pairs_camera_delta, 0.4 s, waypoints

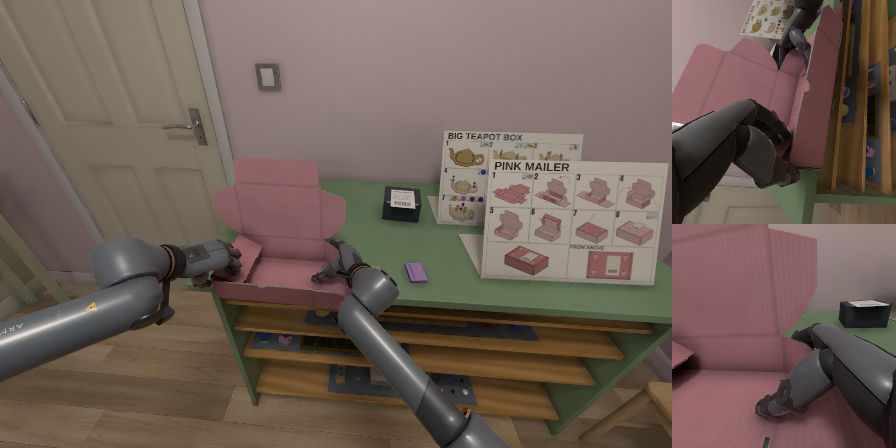R -31 105 726, -65 33 69, 27 -75 61, 77, tips 25 0 124, 28 95 124, 6 93 125, -16 88 121. L -262 116 627, -15 48 86, -76 50 -41, 43, tips 15 -16 124, 26 -75 125, 6 -77 125, -15 -74 121. Base. Camera 1323, 0 -82 -57

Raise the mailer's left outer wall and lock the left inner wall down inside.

R: position x=+1 y=+9 z=+9 rotation rx=+0.3 ry=+1.0 rz=-0.7 grip=+2 thumb thumb_x=-8 thumb_y=-2 thumb_z=-1 index index_x=+0 index_y=-2 index_z=+0 middle middle_x=+0 middle_y=+0 middle_z=+0 ring ring_x=+0 ring_y=+1 ring_z=+0 | L: position x=+7 y=+1 z=+2 rotation rx=+3.8 ry=-16.1 rz=-7.2 grip=-2 thumb thumb_x=+0 thumb_y=+1 thumb_z=+0 index index_x=+0 index_y=+1 index_z=-1 middle middle_x=+0 middle_y=+1 middle_z=+0 ring ring_x=+0 ring_y=+0 ring_z=+0 | base forward=+0 left=+0 turn_left=+0.0
